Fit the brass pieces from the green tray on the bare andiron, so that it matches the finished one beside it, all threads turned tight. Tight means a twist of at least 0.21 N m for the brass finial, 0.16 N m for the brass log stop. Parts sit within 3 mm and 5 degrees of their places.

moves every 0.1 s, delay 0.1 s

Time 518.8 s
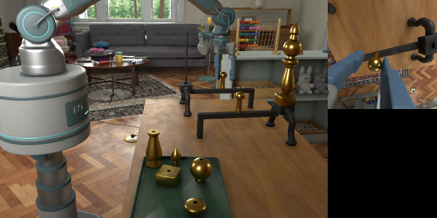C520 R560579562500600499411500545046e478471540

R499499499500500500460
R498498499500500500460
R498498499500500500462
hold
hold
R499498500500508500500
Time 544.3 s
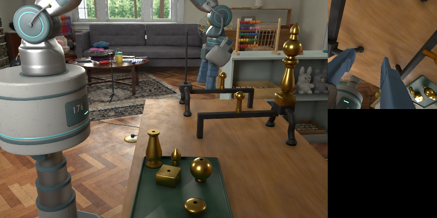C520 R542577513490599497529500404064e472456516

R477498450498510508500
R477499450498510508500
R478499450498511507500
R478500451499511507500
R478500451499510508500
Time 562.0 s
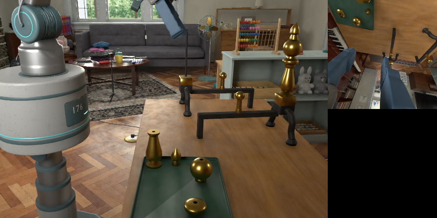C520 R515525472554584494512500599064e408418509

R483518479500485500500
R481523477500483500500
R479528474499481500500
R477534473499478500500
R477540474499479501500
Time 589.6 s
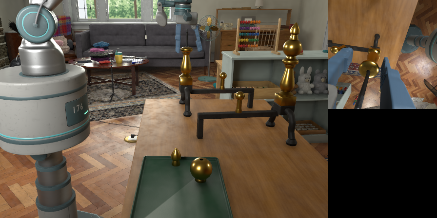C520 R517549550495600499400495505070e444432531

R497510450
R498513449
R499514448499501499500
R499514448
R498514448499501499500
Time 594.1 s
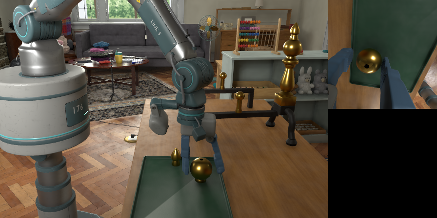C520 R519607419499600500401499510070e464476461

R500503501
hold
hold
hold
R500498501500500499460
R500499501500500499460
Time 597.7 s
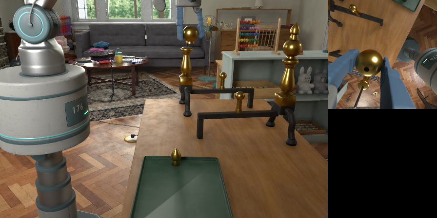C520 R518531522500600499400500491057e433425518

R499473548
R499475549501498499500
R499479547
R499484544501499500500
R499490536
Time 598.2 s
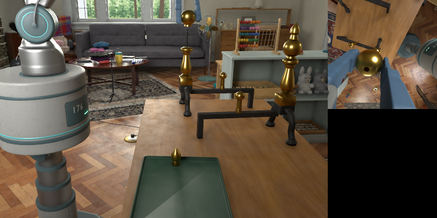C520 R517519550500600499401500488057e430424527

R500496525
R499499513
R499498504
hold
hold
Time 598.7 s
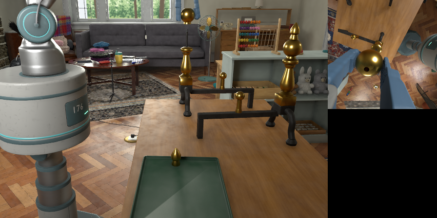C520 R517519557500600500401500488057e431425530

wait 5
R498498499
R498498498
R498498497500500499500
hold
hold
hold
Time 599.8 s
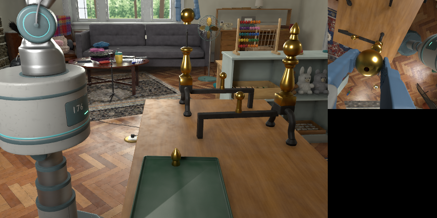C520 R517519557500600500401500488057e430425529

R498503500501500499500
R498508500
R499510500501500499500
R499508499
R499507499
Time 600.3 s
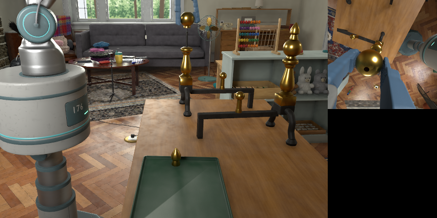C520 R517523557501600501401501488057e431425530

R498506499
hold
R499499499
hold
hold
R499504500
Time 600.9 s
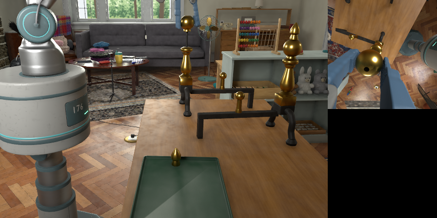C520 R517526557501600501401501488057e432426530

R498511500
R498520499501500500500
R499526499
R499524499
R499517499
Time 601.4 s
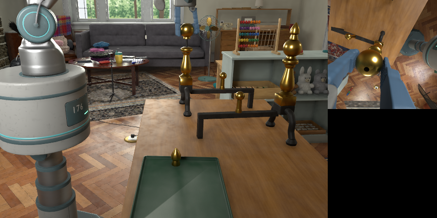C520 R517536557500600502401501488057e436428531

R499510499
R499505499
R498501499
hold
hold
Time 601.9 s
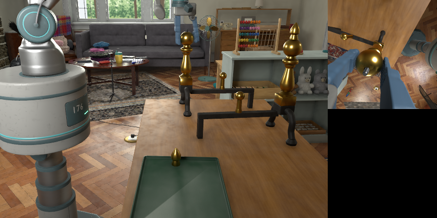C520 R517541557501600502401501488057e438429531

R499499500500500500513
hold
hold
hold
R498498498
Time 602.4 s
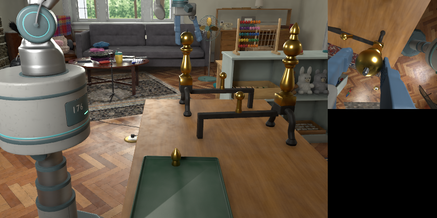C520 R517541557501600502401501488070e438429532

R496498495
R496498491
R498497487
R499499479
R499504467
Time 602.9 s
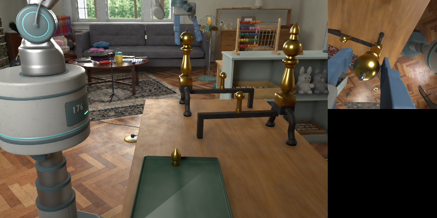C520 R517541553501600502401501488070e437428530

R497510457
R495515452
R494517451
R493519451499500501500
R493520451
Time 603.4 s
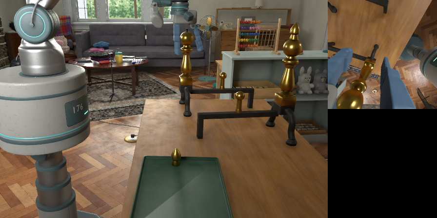C520 R515550526500600502401500487070e439428520

R494520451499501501500
R493520451499501501500
R493520451498500501500
R493521452498500502500
R494521452
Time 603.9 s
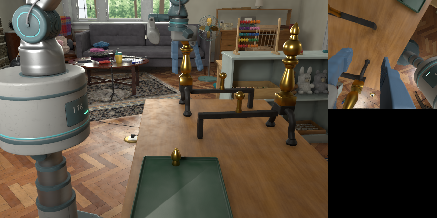C520 R513560502498600501401498488070e444431511

R494522451499500501500
R493521452499500501500
R493521452498500501500
R494521452
R494522453498500501500
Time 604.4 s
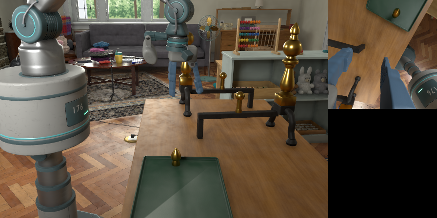C520 R510573475495600501401495488070e451438498

R494522453
R494523453499501501500
R494523453
R494522455
R494521459498500500500
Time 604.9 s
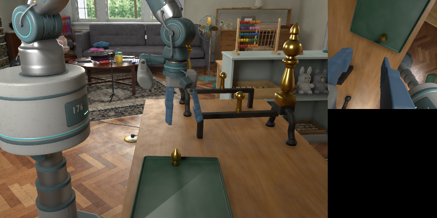C520 R507586449493600500401494489070e456449481

R496518469
R498512481
R499506491
R499501497
hold
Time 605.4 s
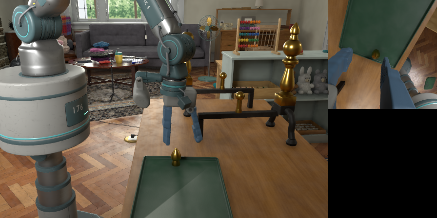C520 R506594437493600499401493489070e458457472

hold
R500499501
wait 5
R500498503
hold
hold
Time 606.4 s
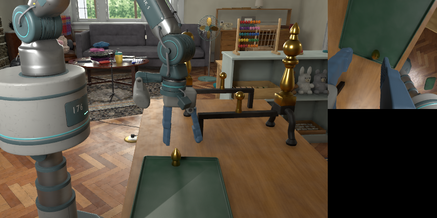C520 R506594437493600499401493489070e458457472

hold
R499506501500500500465
R499515501
R500524501
R500527501
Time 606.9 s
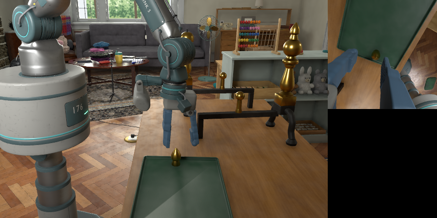C520 R506597437493600499401493489049e460459471

R500523502
R501515501
R502509501
R502507502
R501503501
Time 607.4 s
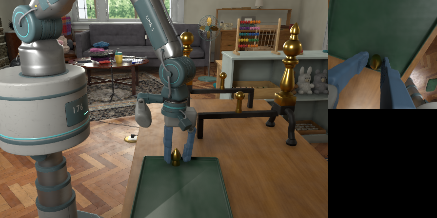C520 R507608437493600499401493489035e464467468

R500500501
hold
hold
R499499501500500500464
hold
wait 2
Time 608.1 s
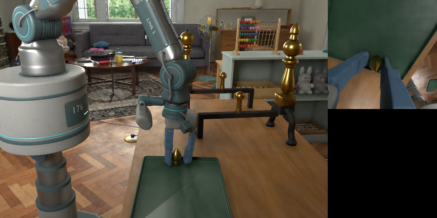C520 R507610437493600499401493489035e465468468

hold
hold
R500494502
R500487504
R501479510500499500500
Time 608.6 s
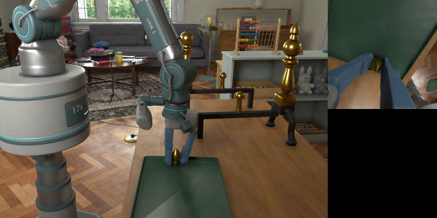C520 R507609437493600499401493489025e465467468

R502472520500498500500
R504467529500496500500
R504463535500493500500
R505462538500490501500
R505462539500488501500
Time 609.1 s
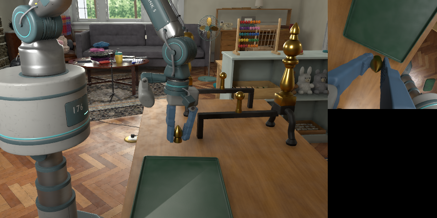C520 R509594449494600498402493483025e461455478

R506462540501485501500
R506462540501482500500
R505463540501481500500
R505464540501481501500
R506464540500481501500
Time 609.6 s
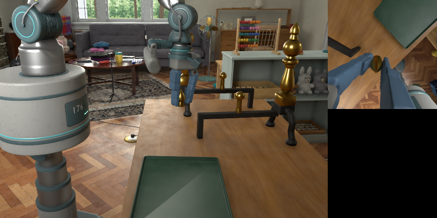C520 R512574470494600496411493455025e453441495

R506464540500480500500
R506464541501480500500
R506464541501481500500
R506464540500481500500
R506465541500480501500
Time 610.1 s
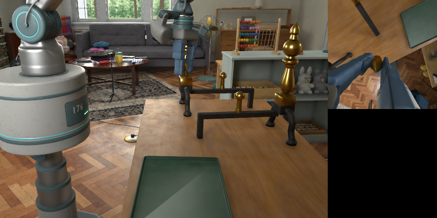C520 R515555492495600493434492426025e444432508

R506465541501480501500
R506466541501481500500
R506466541501481500500
R505467541500481500500
R506467541500482500500
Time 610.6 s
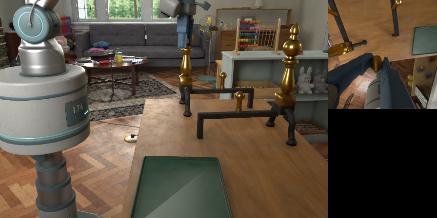C520 R518537515497600491466491407025e436427518

R506467542501484500500
R506468543501486500500
R506470543500489500500
R505473542500492500500
R505476540501495500500
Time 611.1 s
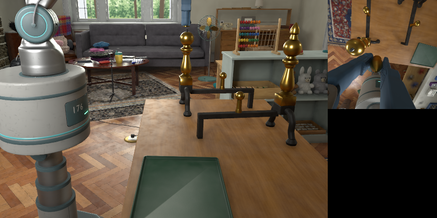C520 R522519541500599490495490401025e434426528

R504482532
R502490522
R501496512
hold
R498498500
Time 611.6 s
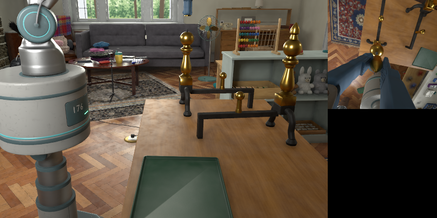C520 R524513554500600490498490400025e436428531

hold
hold
hold
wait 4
R498498497
hold
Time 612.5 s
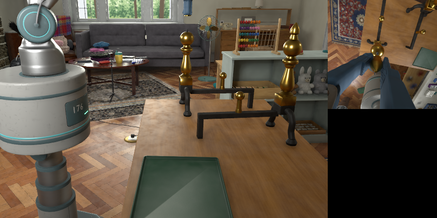C520 R524513554500600491498491400025e435427531

hold
hold
R498508499501499500500
R497518499
R498522499502500500500
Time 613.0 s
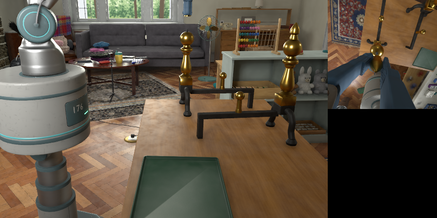C520 R524514554500600491498491400025e436428531

R498521500502500500500
R498517499
R498512499501500500500
R499508499
R499506499
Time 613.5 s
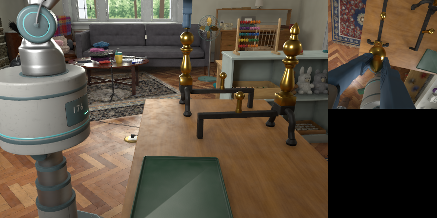C520 R524525554500600493499493400025e438429531

R498503499
hold
R498500499
hold
R498500499499503500500
R496500500499515500500
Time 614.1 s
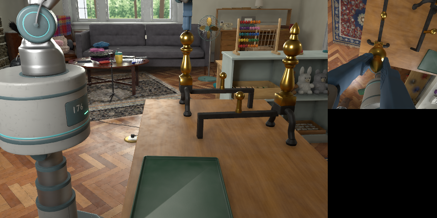C520 R524527554500600494499494400024e439429531

R494500501500530500500
R493500502500542500500
R493500503499549500500
R493500504499553500500
R494500505500554500500
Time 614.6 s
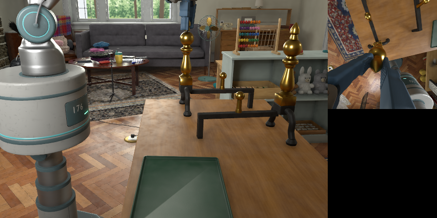C520 R522527555497600495443495418024e438429531

R495500506500553500500
R497500506501553500500
R498500507501553500500
R500500506500554499500
R501499506500554499500
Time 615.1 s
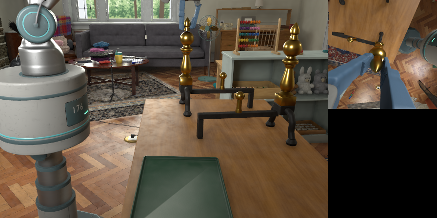C520 R521527558496600500401496515024e438429532

R502499505500553498500
R503499504499553498500
R504499503499553499500
R504499501499553499500
R505498500499552499500
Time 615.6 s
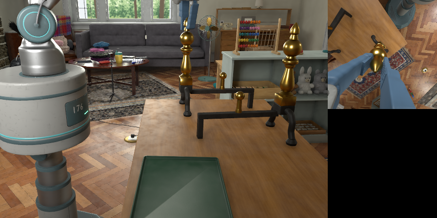C520 R523528561499600501452499588024e439429532

R505498499499552499500
R505498498499553499500
R504498496499553499500
R503498495499552499500
R502498494499552499500
